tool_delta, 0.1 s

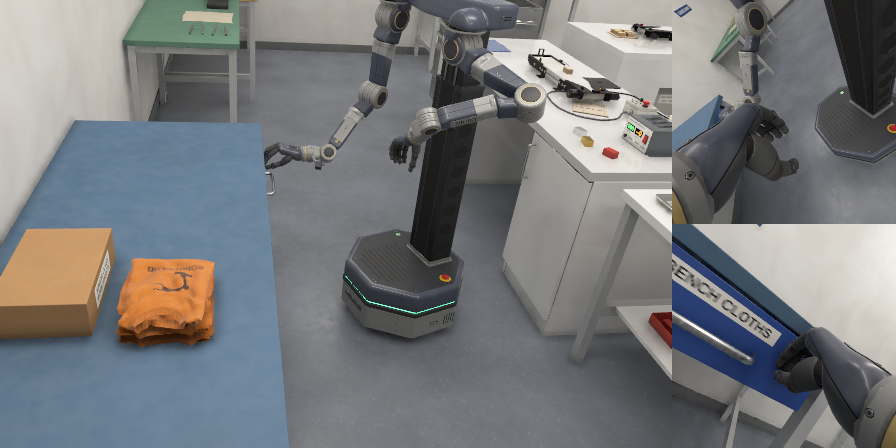R -187 1021 2087, -77 63 -11, -62 -78 -9, 3, tips 15 38 125, 21 56 125, 4 55 125, -13 57 122, -27 58 110. L 305 875 1864, -1 100 4, 35 4 -93, 44, tips 15 -17 124, 21 -76 125, 4 -76 126, -13 -77 122, -27 -79 109. Base. Camera 1727, 4 52 85, 100 -7 0

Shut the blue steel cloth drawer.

R500503504500500500502t500500500i500499500m500503501r500501500l500500500 L500500500500500500501t500500500i500500500m500500500r500500500l500500500
